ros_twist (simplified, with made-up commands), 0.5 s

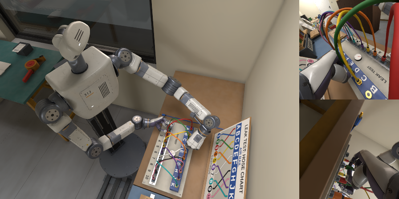R 404 239 45, 99 6 -16, -4 99 11, 0, tips 15 36 105, 19 57 108, 7 46 62, -10 43 56, -22 42 51. L 549 220 75, -29 -6 -96, -13 99 -2, 1, tips 14 -35 124, 16 -56 125, 7 -45 63, -10 -43 56, -22 -42 51. Base. Camera 781 -212 1203, -45 37 -81, 72 69 -8

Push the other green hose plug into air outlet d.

right_twist: {linear: {x: 0.005, y: -0.012, z: -0.025}, angular: {x: 0.00, y: 0.00, z: 0.00}}
right_gripper: {position: 0.000}
right_thumb: {thumb_x: 0.000, thumb_y: 0.000, thumb_z: 0.000}
right_index: {index_x: 0.000, index_y: 0.000, index_z: 0.000}
right_middle: {middle_x: 0.000, middle_y: 0.000, middle_z: 0.000}
right_ring: {ring_x: 0.000, ring_y: 0.000, ring_z: 0.000}
right_little: {little_x: 0.000, little_y: 0.000, little_z: 0.000}
left_twist: {linear: {x: -0.002, y: 0.004, z: -0.026}, angular: {x: 0.01, y: 0.01, z: 0.00}}
left_gripper: {position: 0.000}
left_thumb: {thumb_x: 0.000, thumb_y: 0.000, thumb_z: 0.000}
left_index: {index_x: 0.000, index_y: 0.000, index_z: 0.000}
left_middle: {middle_x: 0.000, middle_y: 0.000, middle_z: 0.000}
left_ring: {ring_x: 0.000, ring_y: 0.000, ring_z: 0.000}
left_little: {little_x: 0.000, little_y: 0.000, little_z: 0.000}
cmd_vel: {linear: {x: 0.000, y: 0.000}, angular: {z: 0.000}}
